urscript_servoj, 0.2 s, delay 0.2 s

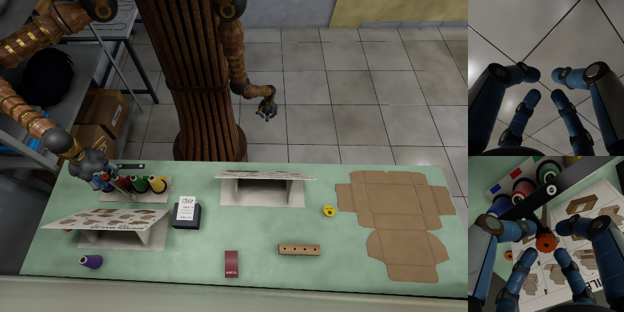R joints 57 85 -101 114 81 -82 44, 608 -267 1059, 0 0 -100, 97 24 0, 44, tips 0 -32 179, 31 0 179, 0 32 178, -32 0 178. L joints 88 0 54 50 0 -50 -51, -178 442 425, 0 0 -100, 0 -100 0, 30, tips 0 24 178, 25 0 179, 0 -25 179, -25 0 179. Torso joints 475. Base. Camera 973 334 1975, -46 -7 -89, -6 100 -5
servoj([0.9937, 1.4822, -1.7610, 1.9928, 1.4074, -1.4363, 0.7763]) # right
rq_move(198) # right
set_thumb([0.000, -0.032, 0.179]) # right
set_index([0.031, 0.000, 0.179]) # right
set_middle([0.000, 0.032, 0.178]) # right
set_ring([-0.032, 0.000, 0.178]) # right
servoj([1.5281, -0.0084, 0.9363, 0.8736, 0.0076, -0.8695, -0.8985]) # left
rq_move(217) # left
set_thumb([0.000, 0.024, 0.178]) # left
set_index([0.025, 0.000, 0.179]) # left
set_middle([0.000, -0.025, 0.179]) # left
set_ring([-0.025, 0.000, 0.179]) # left
set_torso([0.475])
set_base([0.000, 0.000, 0.0000])

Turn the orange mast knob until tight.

servoj([1.0012, 1.5406, -1.6883, 2.0346, 1.4873, -1.4808, 0.7966]) # right
set_index([0.031, 0.000, 0.178]) # right
set_ring([-0.031, -0.001, 0.178]) # right
servoj([1.5305, -0.0056, 0.9392, 0.8699, 0.0047, -0.8677, -0.9020]) # left
rq_move(216) # left
set_thumb([0.000, 0.025, 0.178]) # left
set_base([0.000, 0.000, -0.0002])
